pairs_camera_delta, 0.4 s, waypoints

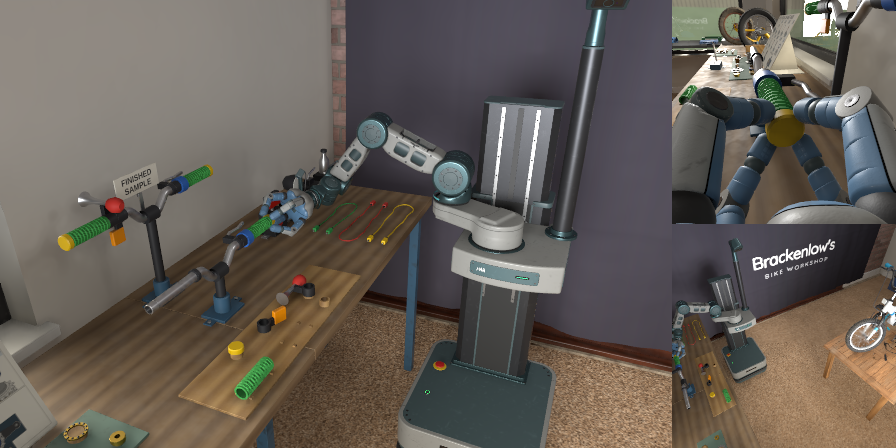R -182 -11 1506, -60 35 -72, -55 46 69, 29, tips 0 -24 156, 25 0 156, 0 24 157, -23 0 156. Base. Camera 1570, -2 -91 -42

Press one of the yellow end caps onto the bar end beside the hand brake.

position x=+3 y=-1 z=+4 rotation rx=+0.0 ry=+0.3 rz=+0.1 grip=+11 thumb thumb_x=+0 thumb_y=-5 thumb_z=+0 index index_x=+5 index_y=+0 index_z=+0 middle middle_x=+0 middle_y=+6 middle_z=+0 ring ring_x=-5 ring_y=+0 ring_z=+0 | base forward=+0 left=+0 turn_left=-0.1
